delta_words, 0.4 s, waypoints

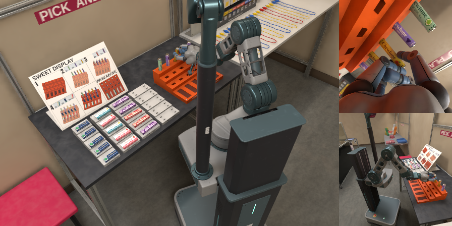R 0 868 1329, -68 26 68, -18 -97 18, 0, tips 0 23 127, 18 0 161, 0 -18 94, -17 0 161. Base. Camera 1875, -4 71 70, 100 6 0

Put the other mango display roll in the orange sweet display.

R left 12 down 4 away 12 tipnear 9 tipright 8 open 1t500505494i484500493m500495501r517500491 B500500501
